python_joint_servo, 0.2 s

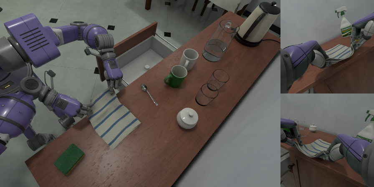R joints 126 1 -97 128 -154 91 -53, 392 197 892, 21 49 -85, 94 12 31, 0, tips 15 37 125, 16 52 126, 7 45 63, -10 43 56. L joints -10 49 61 138 90 -55 2, 386 329 892, 32 -33 -89, -91 15 -39, 0, tips 15 -38 125, 19 -51 126, 7 -45 63, -10 -43 56. Torso joints 280. Camera 728 101 1545, -32 41 -85, 70 71 8
right.servo_j([2.204, 0.024, -1.687, 2.232, -2.685, 1.589, -0.923])
right.gripper.move(0.000)
right.move_thumb(0.015, 0.037, 0.125)
right.move_index(0.016, 0.052, 0.126)
right.move_middle(0.007, 0.045, 0.063)
right.move_ring(-0.010, 0.043, 0.056)
left.servo_j([-0.173, 0.848, 1.068, 2.401, 1.574, -0.960, 0.027])
left.gripper.move(0.000)
left.move_thumb(0.015, -0.038, 0.125)
left.move_index(0.019, -0.051, 0.126)
left.move_middle(0.007, -0.045, 0.063)
left.move_ring(-0.010, -0.043, 0.056)
torso.move(0.280)

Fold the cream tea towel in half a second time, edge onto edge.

right.servo_j([2.204, 0.034, -1.677, 2.230, -2.676, 1.577, -0.927])
right.move_thumb(0.016, 0.054, 0.120)
right.move_index(0.019, 0.039, 0.120)
left.servo_j([-0.171, 0.869, 1.072, 2.392, 1.580, -0.970, 0.054])
left.move_thumb(0.017, -0.054, 0.120)
left.move_index(0.019, -0.037, 0.121)
left.move_middle(0.007, -0.045, 0.062)
